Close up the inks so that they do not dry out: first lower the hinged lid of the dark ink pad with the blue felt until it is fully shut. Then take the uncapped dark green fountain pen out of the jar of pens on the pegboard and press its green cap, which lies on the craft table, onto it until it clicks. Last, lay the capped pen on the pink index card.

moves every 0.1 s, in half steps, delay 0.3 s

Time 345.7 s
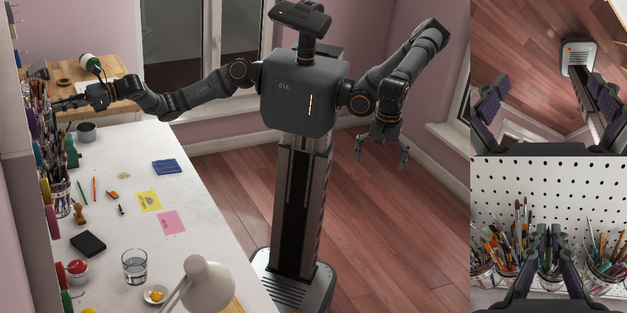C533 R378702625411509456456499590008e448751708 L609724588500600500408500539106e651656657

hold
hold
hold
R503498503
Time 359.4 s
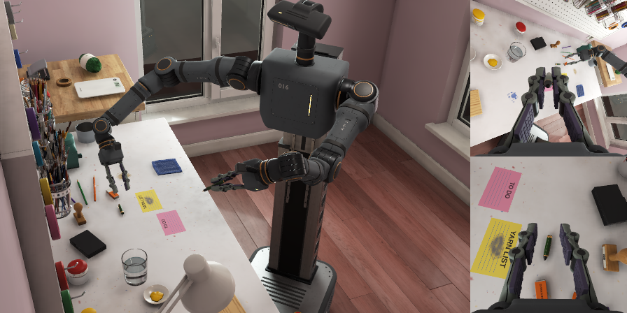C533 R406813672533569435413495451034e448735748 L497734572418549530489436576009e578746617

hold
hold
hold
R508526494500502500500
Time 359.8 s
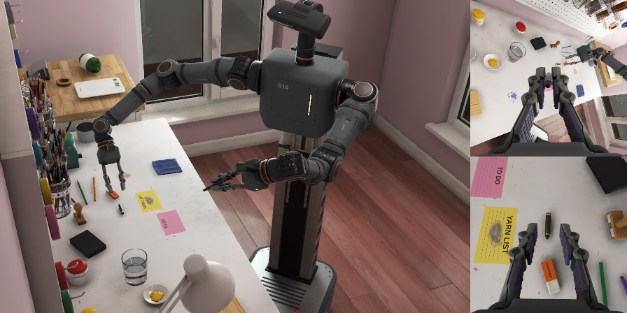C533 R402817677529571435408500460034e449736748 L497734572418549530489436576009e578746617

R514554485500504500500
R518572481500506500500
R514566483
R510552490
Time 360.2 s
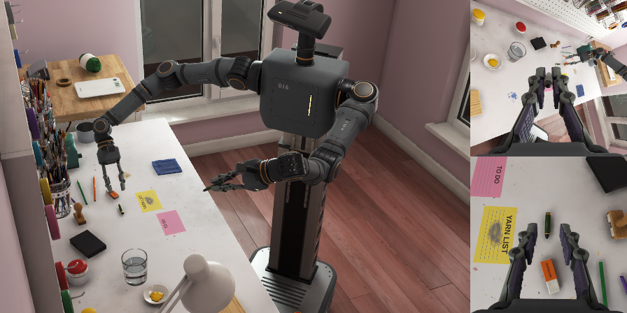C533 R403821677528571435408500461034e450742748 L497734572418549530489436576009e578746617

R507538496
R506524500
hold
hold
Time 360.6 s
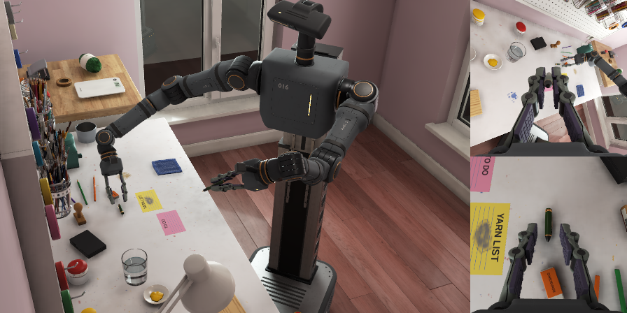C533 R404830674527571435407500462034e454754744 L497734572418549530489436576009e578746617

hold
hold
R503498503500502500490
R503498503500502500490
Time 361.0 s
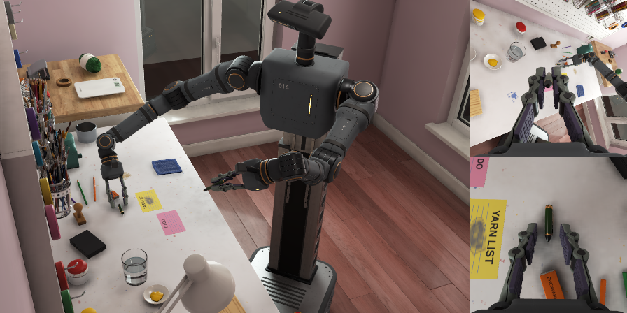C533 R404832674527571435407500462034e455755743 L497734572418549530489436576009e578746617

R503498503500500500490
R503500503500500500471
hold
hold
R504498501
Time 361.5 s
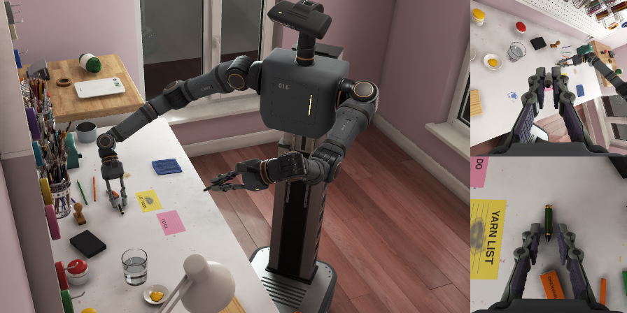C533 R404832674527571434407500462023e455755743 L497734572418549530489436576009e578746617

hold
hold
hold
R504470501 L503530511507498504500
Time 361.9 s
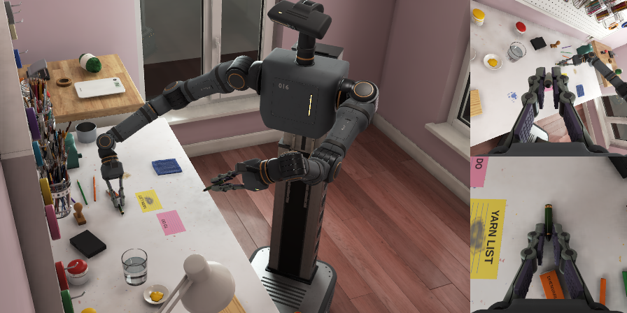C533 R404832674526571434407500463011e455755743 L497734572418549530489436576009e578746617

R507442496 L502560521513498507500
R520420472497496500500 L502588530520496511500
R538414448496492499500 L502594532522496512500
R554416422491488497500 L502596532523496511500
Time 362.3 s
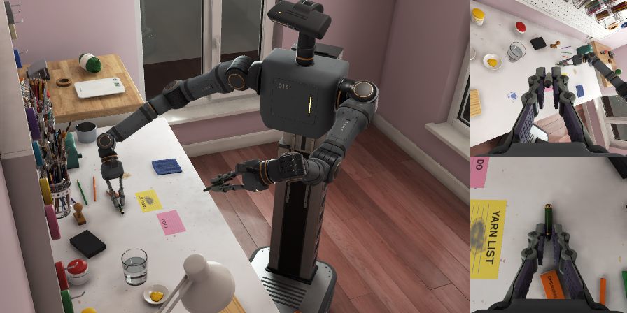C533 R404828674526571434407500463010e454752746 L497740573417547531489432573009e578749619

R564420409491486497500 L501598531523498511500
R569422403490486496500 L501598531523498511500
R571424402489486498500 L500598533522496509500
R575426403487486499500 L501596534522496509500
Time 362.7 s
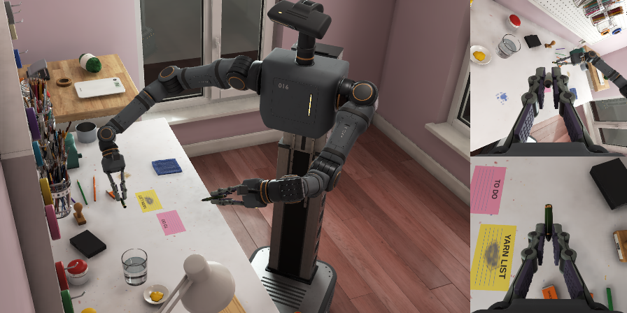C533 R412815661531568434410499457010e450740748 L497756578414537535493423563009e581762625

R581432406486486500500 L501596534522496509500
R590448407483486501500 L502596532523496511500
R598464408482484502500 L501596531523496511500
R609480413477484504500 L501596531523496511500
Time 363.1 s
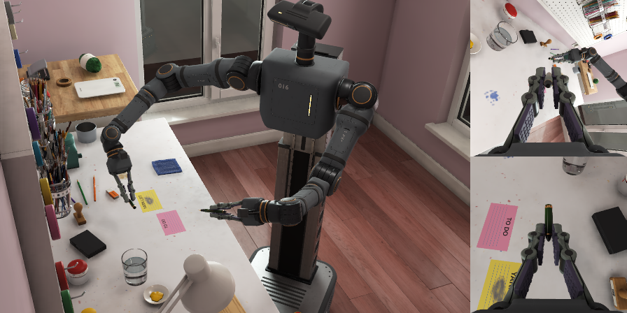C533 R422805647536565433413498451010e448739746 L496770583412529537495416555009e584771633

R616488420476484505500 L502592530522496509500
R624492432473486505500 L502566521
R628494442470486505500 L505536513
R633494455469486507500
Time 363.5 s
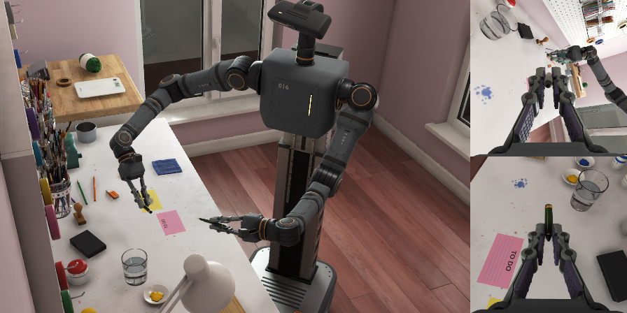C533 R438801632541558430418491444010e452751743 L496786588409519538500410543009e586776638

R632496462469488507500 L503500503
R611490464476492505500
R581488466
R546488475
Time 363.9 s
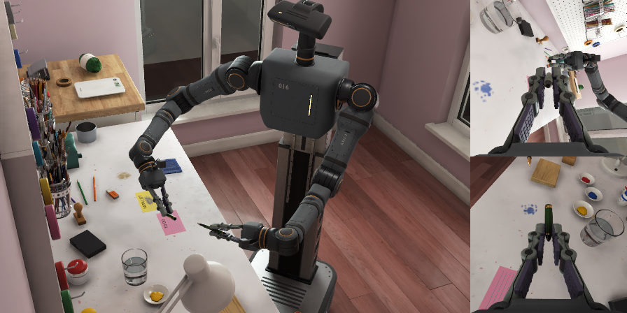C533 R462801622545546424423477440010e460763743 L496791589409517538500409540009e587777640

R522492488500498500500
R508496497
hold
hold
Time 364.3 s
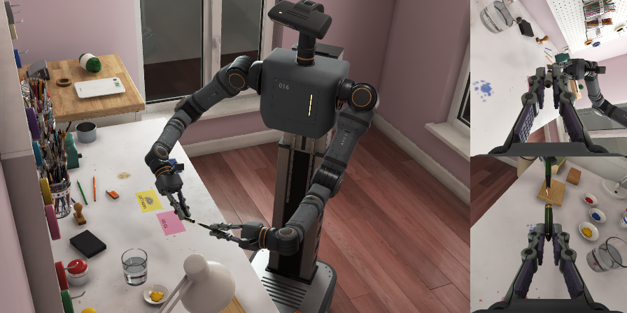C533 R469799618546543422424474440010e466770741 L496791589409517538500409540009e587777639

hold
R510496493
R517494485
R521490481
R521490481
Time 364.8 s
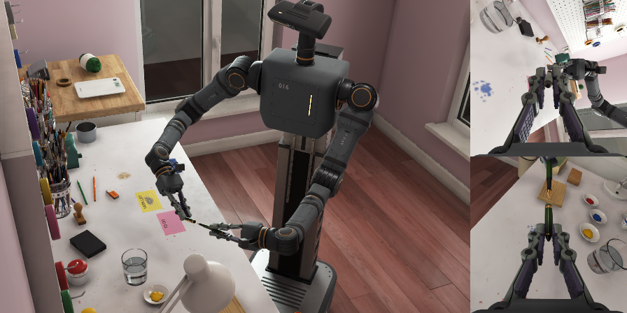C533 R469799618546543423424474440010e466771740 L496791589409517538500409541009e586777639

R523488481
R528488477
R529484475
R529484472
